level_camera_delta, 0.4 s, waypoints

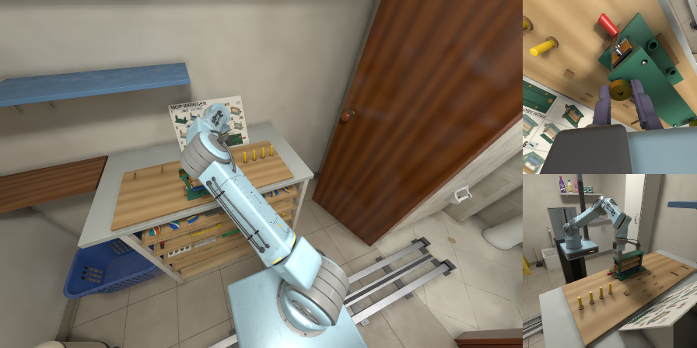R -176 529 651, 1 100 0, -24 0 -97, 27. Base. Camera 1544, 0 72 70, 100 0 0

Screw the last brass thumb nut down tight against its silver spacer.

R510499491501611500490 B500500500
